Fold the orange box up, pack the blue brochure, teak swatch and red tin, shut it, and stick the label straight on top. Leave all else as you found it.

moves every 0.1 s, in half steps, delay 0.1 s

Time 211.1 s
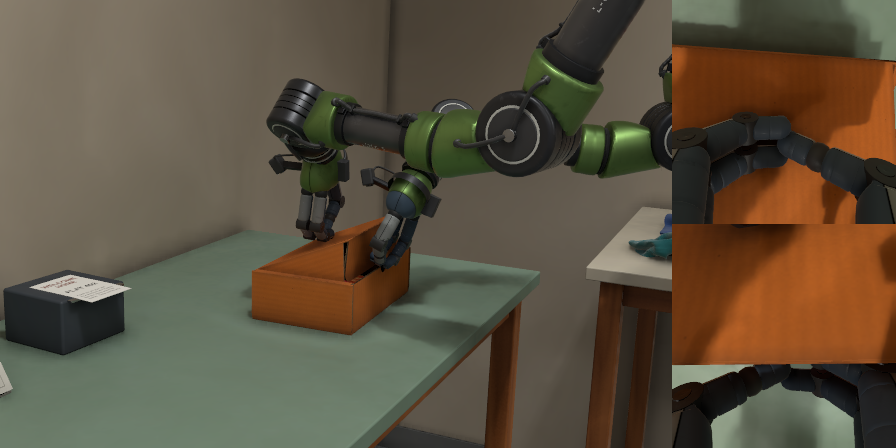C513 R521596596462593502536513592000t500496629i512504630m488504630e634546607 L500590610504598521542479589000t500504629i512496631m488496630e561536532

R505496497507500514500 L509514496
L507512496
hold
hold
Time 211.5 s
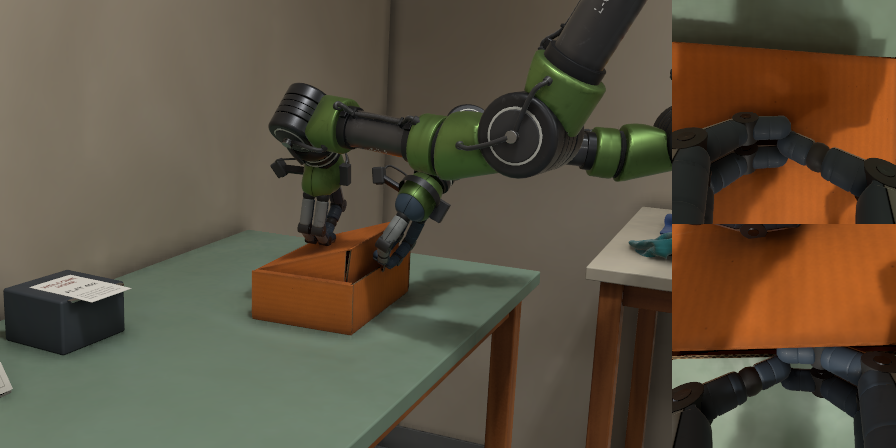C513 R522596595455589505536513593000t500496629i512504630m488504630e640547607 L501591609504598521542479589000t500504629i512496631m488496629e562537532

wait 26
Lt500500499m500498501
hold
hold
Lt500499500m500499501
Lt500498500m500500501
hold
hold
Lt500499500m500499501
hold
hold
hold
Lt500500499
hold
hold
Lt500499500
Lt500498500
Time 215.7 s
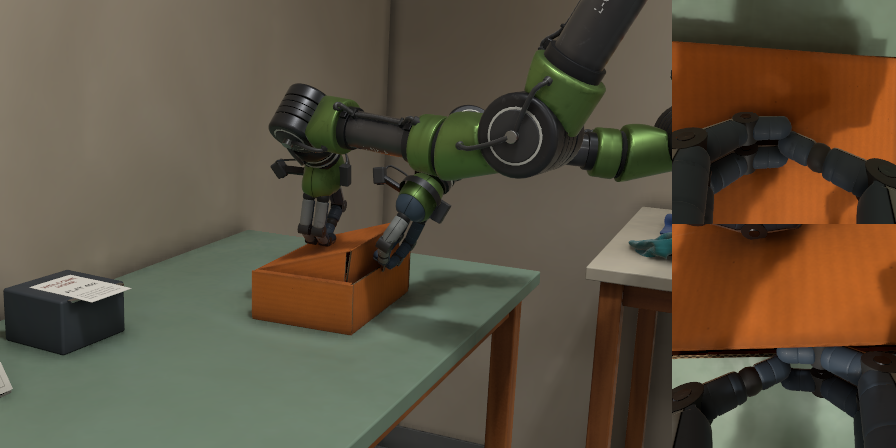C513 R522596595455589505535513593000t500496629i512504630m488504630e640547607 L501591609504598521542480589000t500504629i512496630m488496629e562537532

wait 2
L505510497500498500500t500499500
R504496498 L505516497
R524494490 L511524495t500500499
R548490480 L514532493502498499500m500498501
R564476484 L516538492
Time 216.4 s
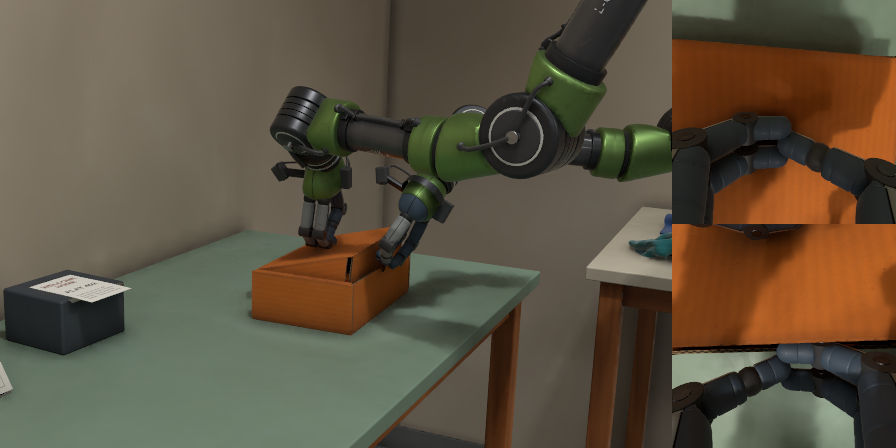C513 R524595594455589505535513593000t500496629i512504630m488504630e641547607 L501593609504598520541480589000t500505629i512496630m488496629e562537532

R570466492 L514534493m500499501
R562460503 L511524495t500498499i500502499m500500501
R548464507 Lt500498500m500501500
R530476507
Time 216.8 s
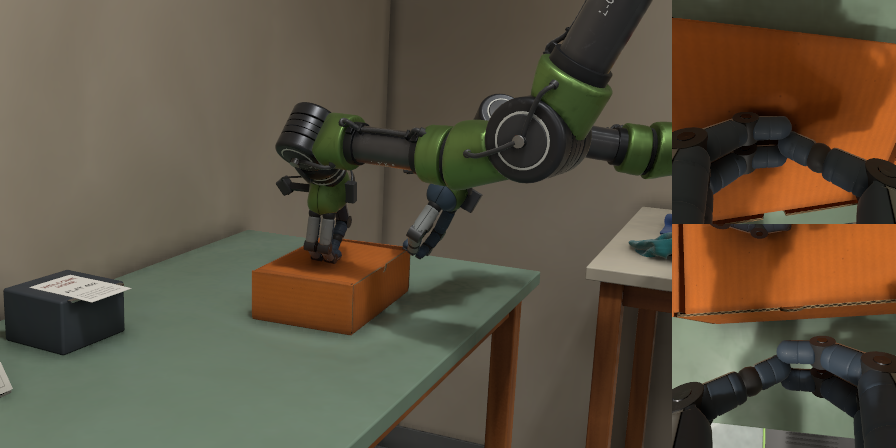C513 R534590593455589505535513593000t500496629i512504630m488504630e651547607 L503597608504598521541479589000t500505628i512496630m488496630e564538531

Lt500499500i500501500m500500501
hold
R503498501
hold
Lm500499500
hold
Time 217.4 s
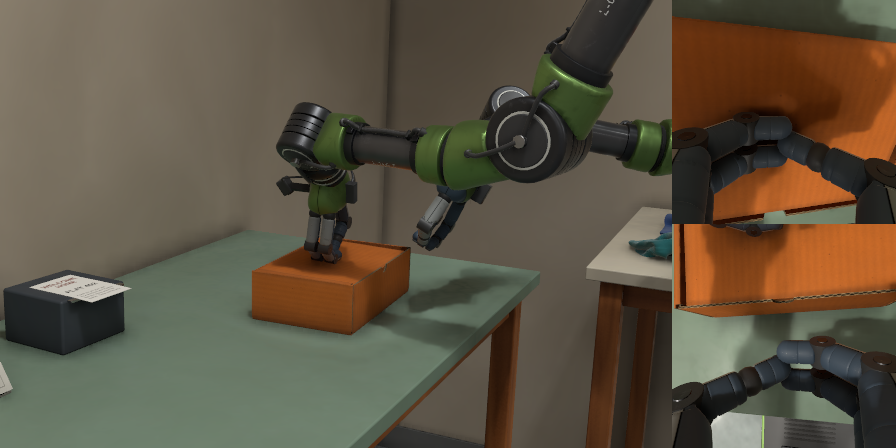C513 R537588594455589505535513593000t500496629i512504630m488504630e654546606 L503597608504598521541480589000t500505629i512496631m488496630e564538531

hold
hold
L502506499
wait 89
L502494499
L502486499
L502484499
hold
hold
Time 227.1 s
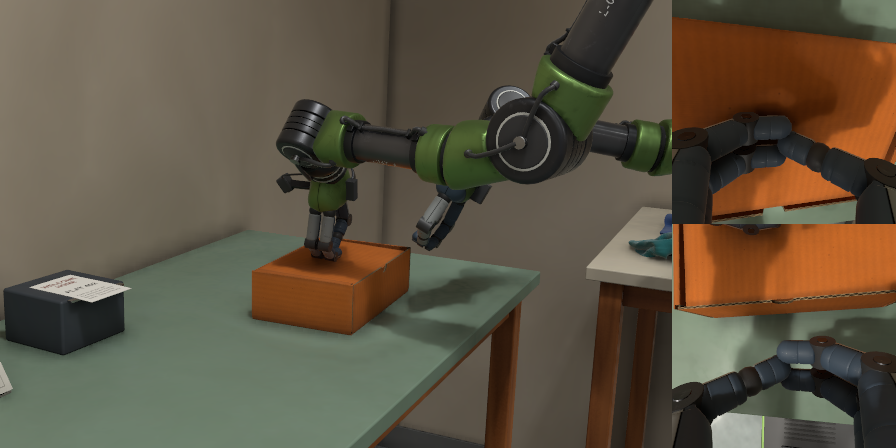C513 R536588594455589505535513593000t500496629i512504630m488504630e654546606 L503596608504598521541479589000t500504629i512496631m488495630e564538531

L502496499
hold
hold
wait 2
R496498506497498499500 L497496495496504502500
